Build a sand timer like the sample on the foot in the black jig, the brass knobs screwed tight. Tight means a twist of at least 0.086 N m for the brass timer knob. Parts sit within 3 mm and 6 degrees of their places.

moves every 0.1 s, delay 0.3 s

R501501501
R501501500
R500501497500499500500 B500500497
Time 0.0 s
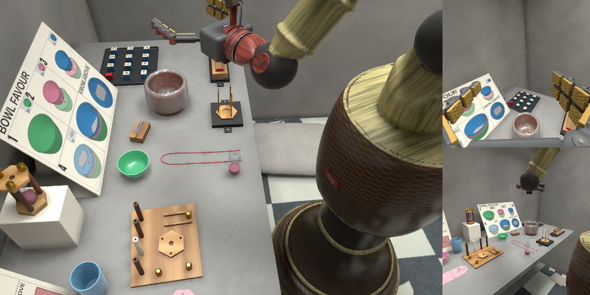C551 R478600428436507576577505564132e589520393

R500500495 B500500494
R499500493500498500500 B500500492
R499501490500498500500 B500500490
R499501488500498500500 B500500487
R498501486500497500500 B500500485
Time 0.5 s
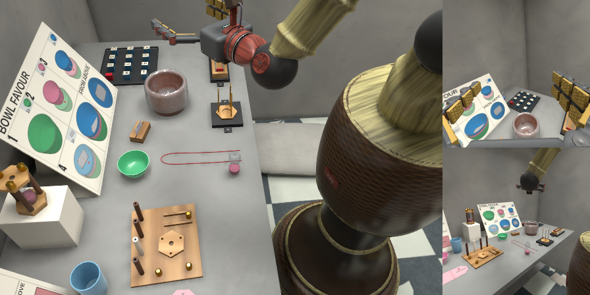C551 R478600428436506576577505564132e589520393

R498501484500496500500 B500500483
R498500482500496500500 B500500481
R498500481500496501500 B500500480
R497501481499495501500 B500500479
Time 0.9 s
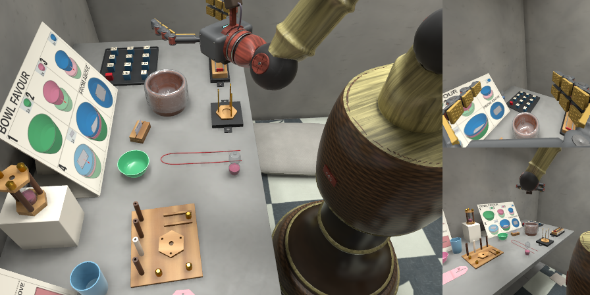C551 R477600428436507577577504564132e588520393

R497501480499495500500 B500500478
R498500479500495500500 B500500477
R498501478500495500500 B500500477
R497502478500495500500 B500500477
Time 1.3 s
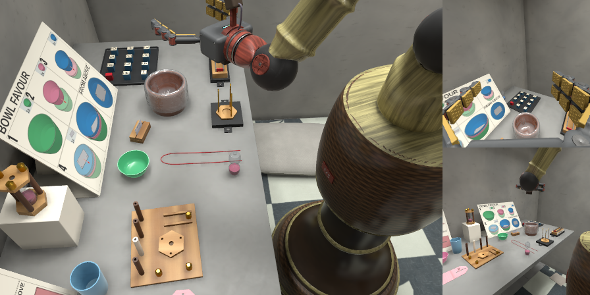C551 R477600428436506576577505564132e588519393

R497501479500496500500 B500500477
R497501480500496500500 B500500478
R498501481500495500500 B500500479
R499501483500496500500 B500500480
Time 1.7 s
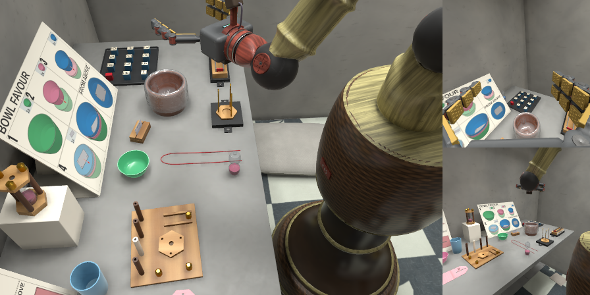C551 R477600428436506576576505564132e588519393

R499500484500496500500 B500500482
R498501486500497500500 B500500484
R498501488500497500500 B500500486
R498501490500497500500 B500500488
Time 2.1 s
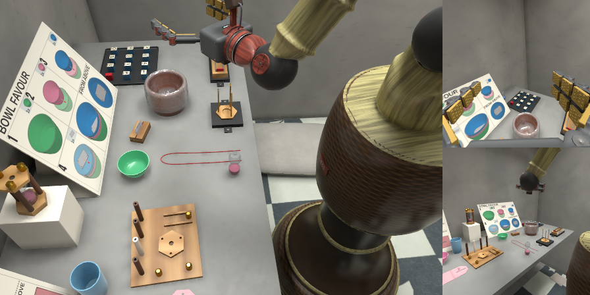C551 R478600428436506577577505564132e588519394

R500501492 B500500490
R500501495500499500500 B500500493
R500501498500499500500 B500500496
hold
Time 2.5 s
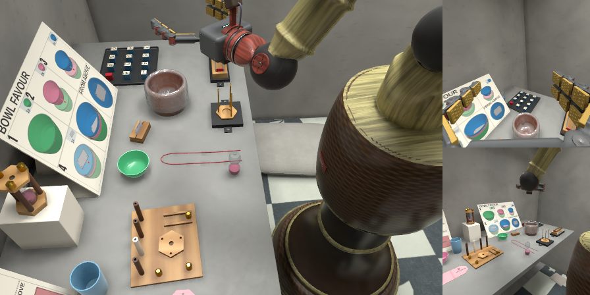C551 R477600428436506576577505564132e588519394

hold
hold
R502504501496503501460
R504507502491506502460
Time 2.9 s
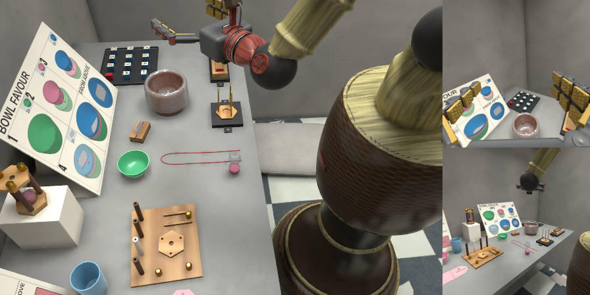C551 R477600428436506577577505564132e587519394

R504508502487508502460
R505509502485509503500
R505511501484510503460
R505511500484510502460
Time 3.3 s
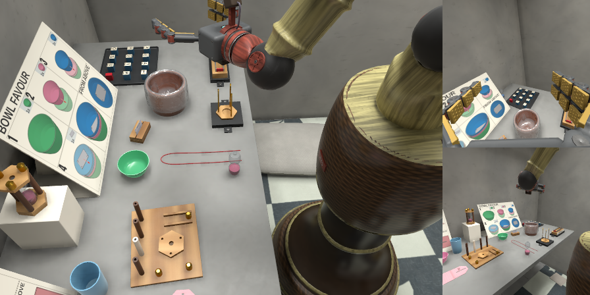C551 R478602429442514580581514557127e587519394

R505510499484510502460
R505510498484510503460
R504511496484510503460
R503510494484510503460
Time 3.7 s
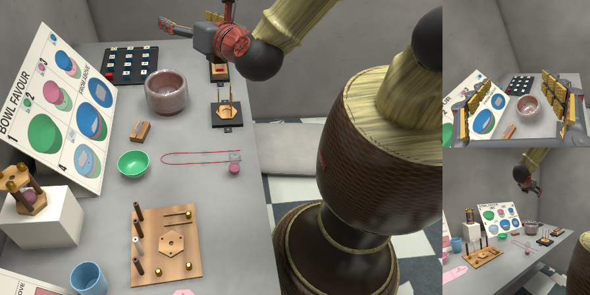C551 R480607428453531583587529539092e586517393

R502509491484510504460
R502510490484510504460
R501509488484509504500
R501509486484509504500
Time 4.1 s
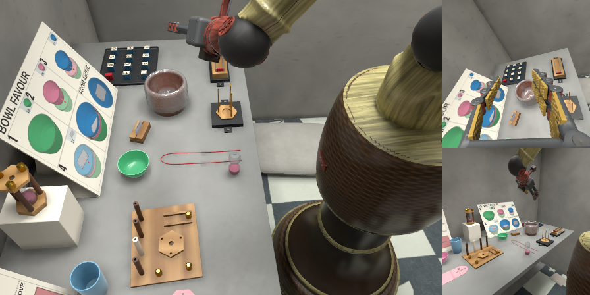C551 R481611425463548580590541516055e586516393

R500507484484510504500
R499507483484510504500
R498507482485510504500
R498505481485510504500
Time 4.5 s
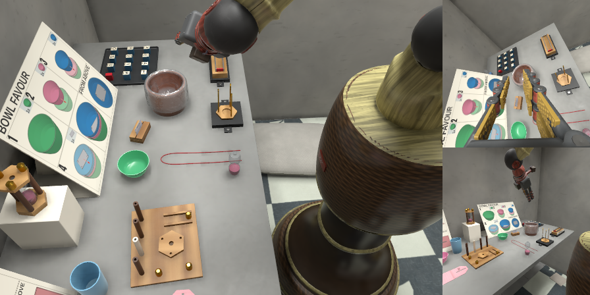C551 R481614418471564571587548493025e585514393

R496504479484510505500
R495503478484510505500
R494502477484510504500
R493500476484510505500
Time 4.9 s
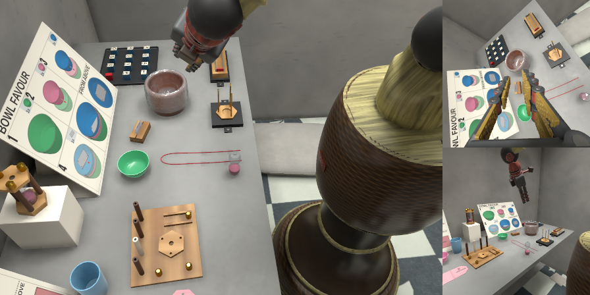C551 R479617409475577559580550468025e583513393

R493500475484510505500
R492498475485510505500
R490496475485510505500
R490495474484510504500
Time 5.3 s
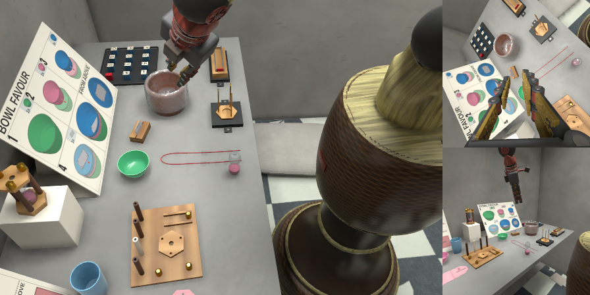C551 R476617399477586546571547448025e582513393

R489494474484510504500
R488493474484510505500
R488491473484510505500
R487490473484510505500
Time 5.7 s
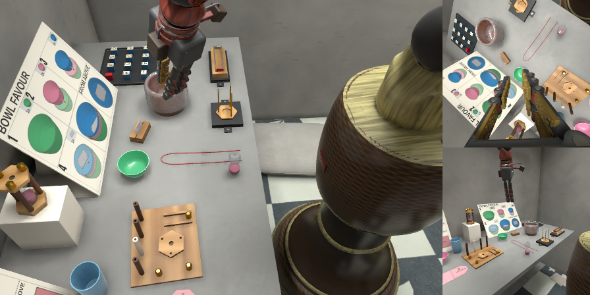C551 R471614386476593527557536426025e581512393

R485488473485510504500
R485488473485510504500
R485487473484511505500
R486488475485510504500
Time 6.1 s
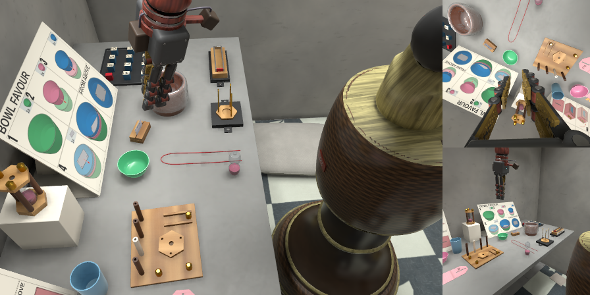C551 R464610373472596509542521411025e579511392

R489489480488508504500
R493494486491505503500
R497497493495502502500
hold
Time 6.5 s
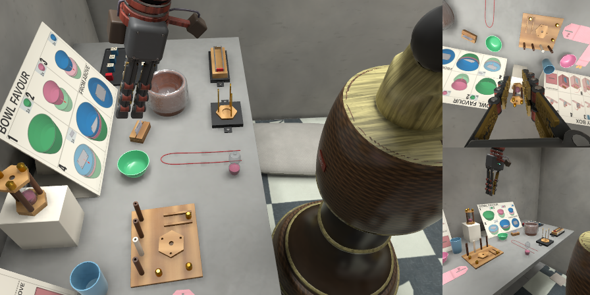C551 R457604362467594494527504404025e578511392

hold
hold
hold
hold
R502501503
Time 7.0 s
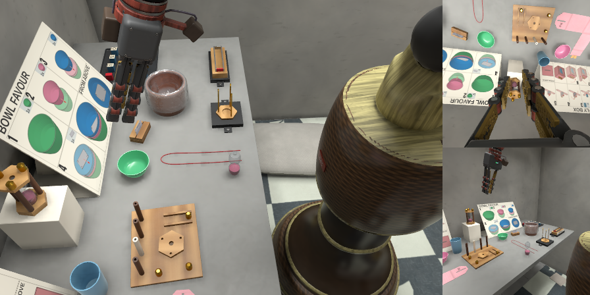C551 R456604360465593491525500403025e578511392

hold
hold
hold
hold
R501503501
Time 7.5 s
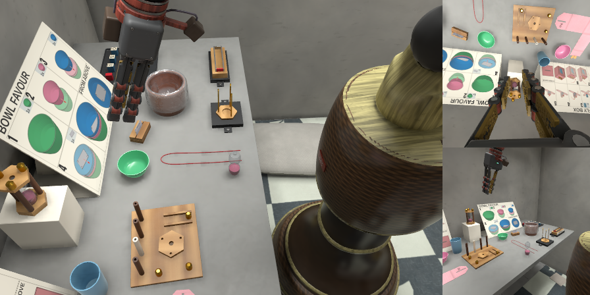C551 R457604360465593491525500403025e578511392

R502507501e499512500
R502513502e500518500
R502518502e498520500
R500520501e497521499
R501526501e497524499
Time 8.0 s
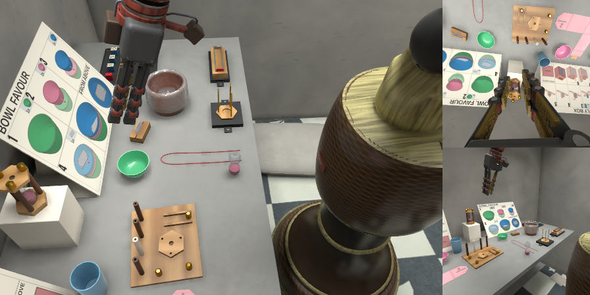C551 R457607360465593491525500403025e579515392

R501530501e497524499
R501527501e497523499
R502525501e498522499
R502522502e498521500
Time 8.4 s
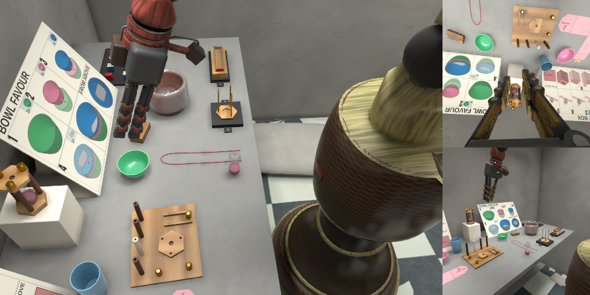C551 R457616360465593491525500403025e578523392

R501522502e498521499
R501522501e497521499
R501521501e498521499
R501520501e498521499
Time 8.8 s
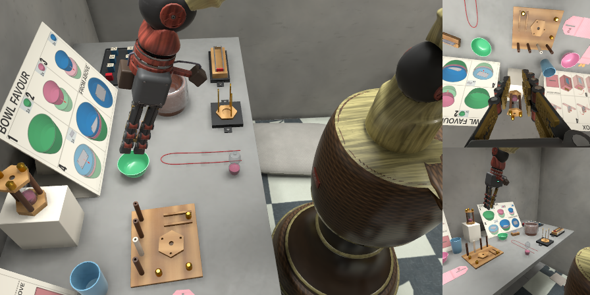C551 R457628361465593491525500403025e578535392

R501521501e498521499
R501522501e498521499
R501521501e498521499
R501522501e498521499
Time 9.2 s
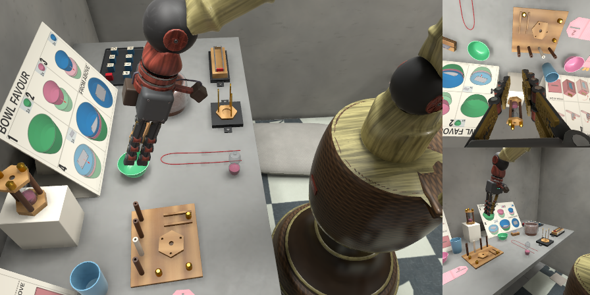C551 R457637360465593491525500403025e578545392

R501521501e498520500
R501520501e498519499
R501519501e498519500
R501520502e498519500
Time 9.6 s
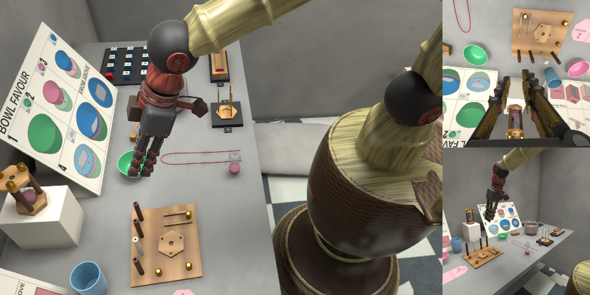C551 R457647360465593491525500403025e578554392

R501520501e498519500
R501518501e498518500
R501514501e499517500
R501509501e499513500
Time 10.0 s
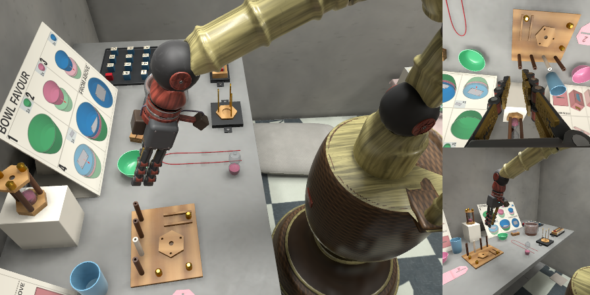C551 R457655361465593491525500403025e578563392

R501505501e499507500
hold
hold
R498511498
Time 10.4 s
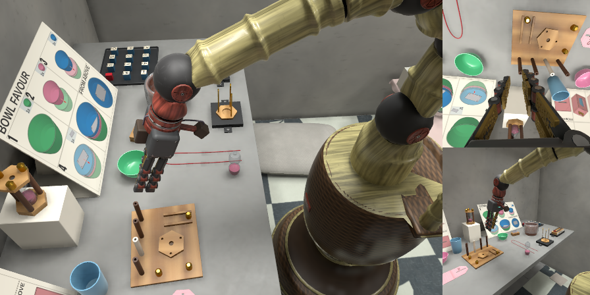C551 R457660360465593491525500403025e579569392

R494522495
R491531493
R490533492
R492530494
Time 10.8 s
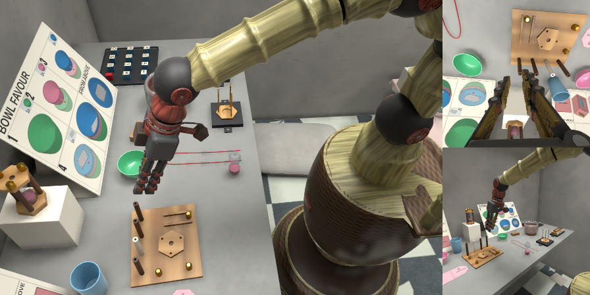C551 R456662360465593491525500403025e578569392

R493524496
R494519498
R496516500
R498509501
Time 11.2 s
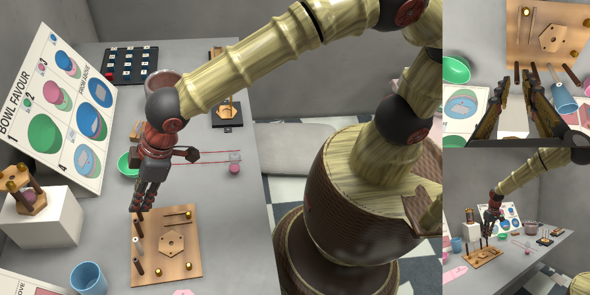C551 R451677356465593491525500403025e568575389

hold
hold
R501501501500500500476
R501501501
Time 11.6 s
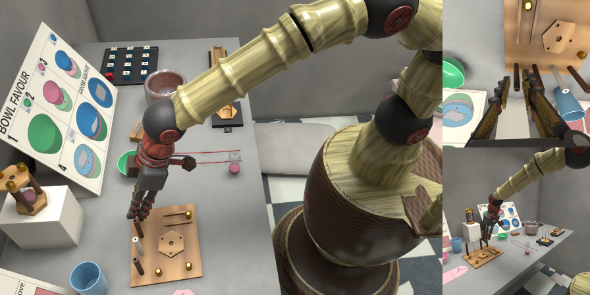C551 R449681356465593491525500403025e566576388

hold
hold
hold
hold
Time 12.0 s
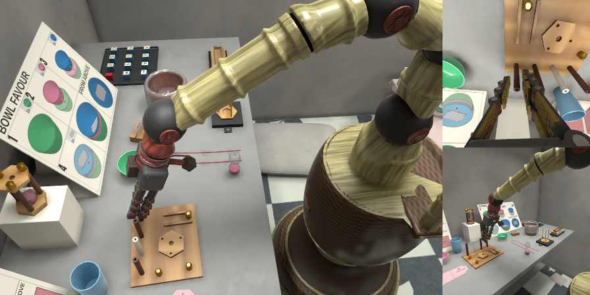C551 R449681356465593491525500403023e566576388

hold
hold
hold
hold
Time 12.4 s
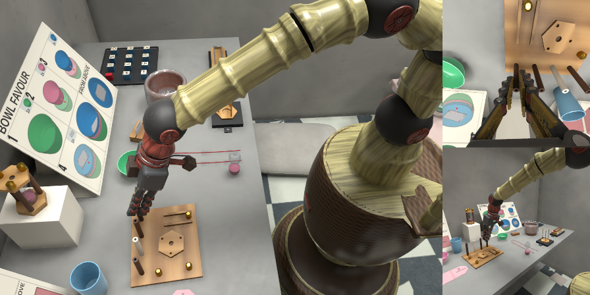C551 R449681356465593491525500403011e566576388

R501488501
R501475501
R501464501
R501460501
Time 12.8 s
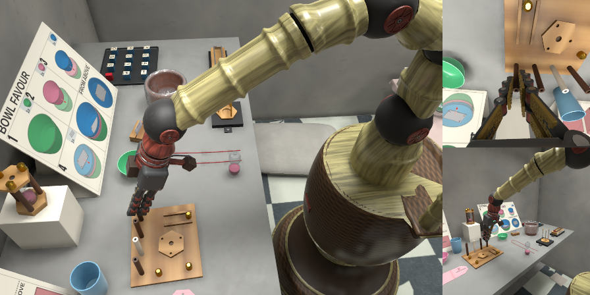C551 R449679356465593491525500403010e567576388

R500454501
R501452503500501500500
R506454512500503500500
R513462524499504499500
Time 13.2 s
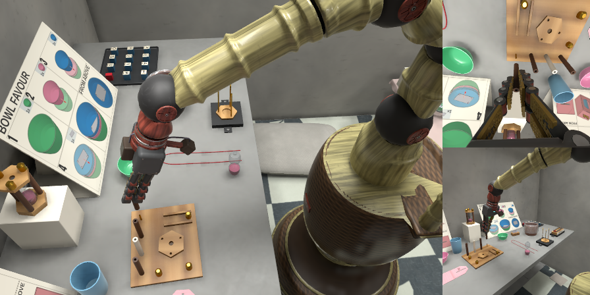C551 R450661356465593491525500403010e571570390

R519477536499506499500
R523491544500508500500
R524500547500508500500
R525501547500509499500
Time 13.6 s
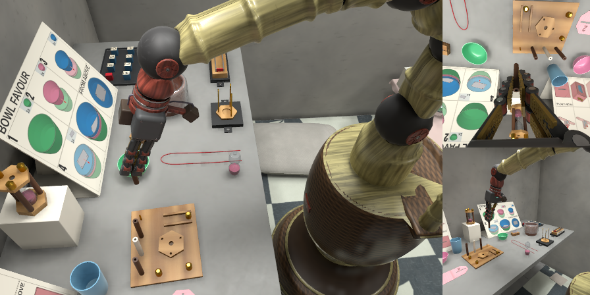C551 R455645365465593492519499402010e580565394

R525501548500510499500
R525501548500510499500
R525502548500510499500
R524502548501511499500
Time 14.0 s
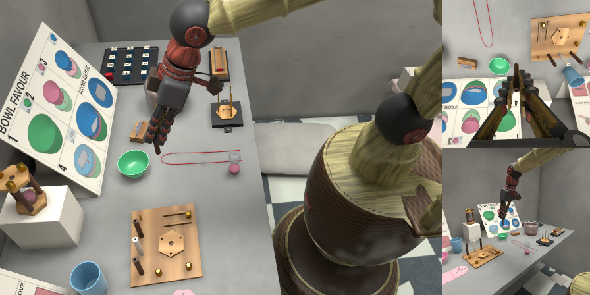C551 R465644385463593496506498400010e593562399

R524502547501511499500
R525501547501512500500
R525502548501512500500
R525502548501512499500
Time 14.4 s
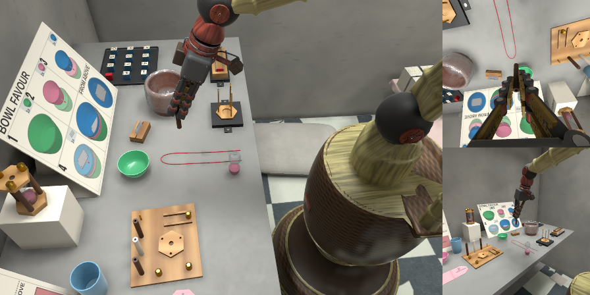C551 R476645406464593501490497400010e603561401

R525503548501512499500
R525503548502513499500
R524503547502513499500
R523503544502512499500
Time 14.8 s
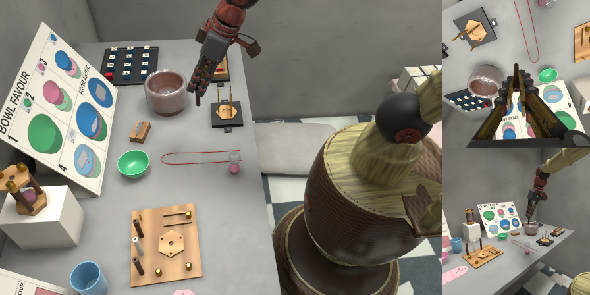C551 R486645423464593507475497403010e610561401

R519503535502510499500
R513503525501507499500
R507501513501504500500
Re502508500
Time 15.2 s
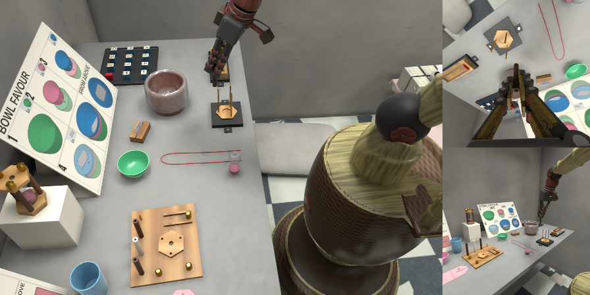C551 R497646444467593515457499410010e615561399

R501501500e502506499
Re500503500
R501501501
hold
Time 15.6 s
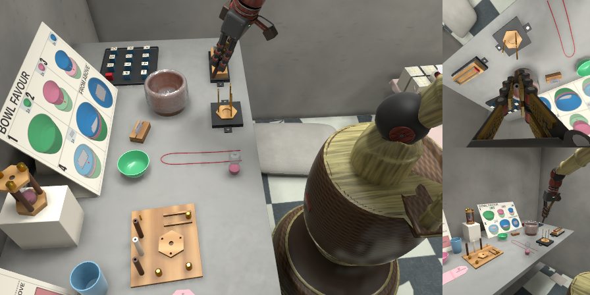C551 R499646447468593516454500411008e616562399

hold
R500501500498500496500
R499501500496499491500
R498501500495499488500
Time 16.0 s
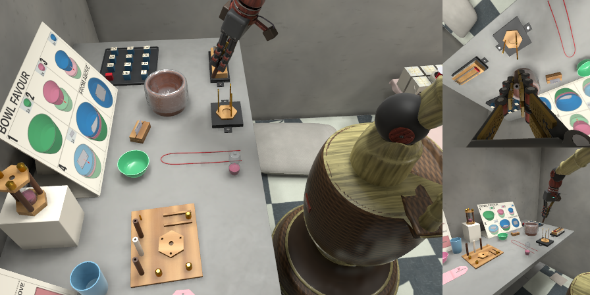C551 R499646447468593517454500411008e616563399

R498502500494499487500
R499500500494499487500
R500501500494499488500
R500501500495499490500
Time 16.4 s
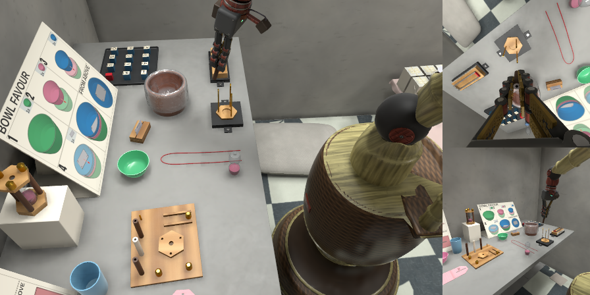C551 R498646447483598509455501411008e605561403

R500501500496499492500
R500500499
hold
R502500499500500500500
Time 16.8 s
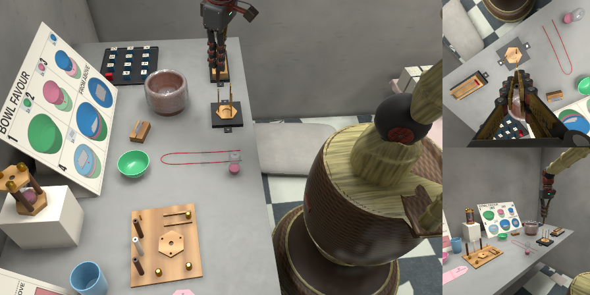C551 R497646447499600501457500410008e593561408

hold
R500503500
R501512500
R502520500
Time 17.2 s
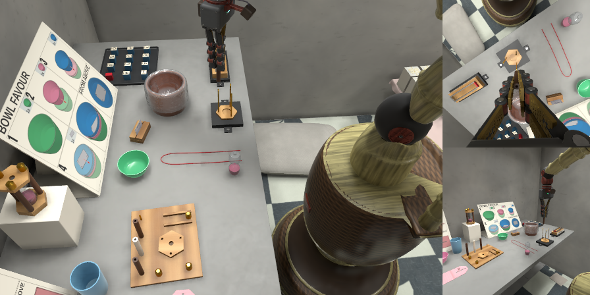C551 R497646447500600501457500410008e593561408

R501520500
R501516500
R501516500
R502521500
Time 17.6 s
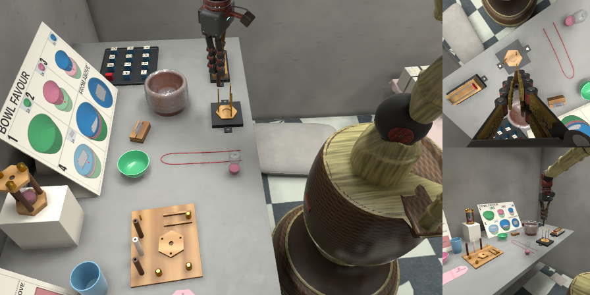C551 R497652447500600500457500410008e592562408

R501531500
R501539500
R501537500
R502530499
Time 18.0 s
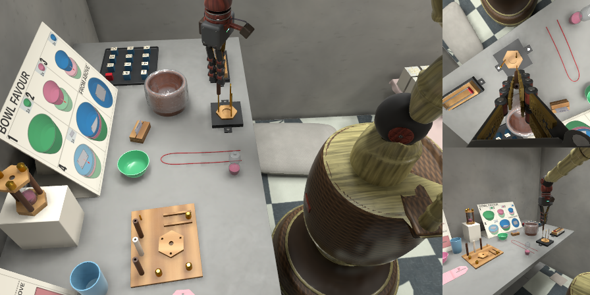C551 R497660447500600501457500410008e590563409

R502521499
R501515500
R501508500
hold
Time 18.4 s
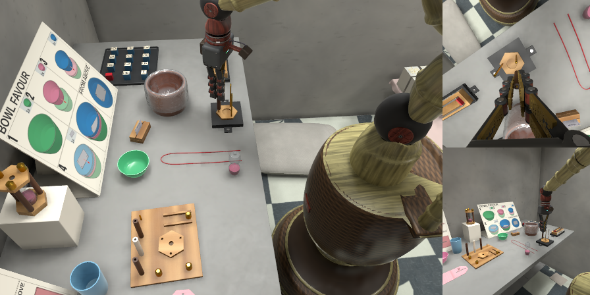C551 R497676447500600501457500410008e586566411

Re501504500
hold
hold
R501502500500500500512
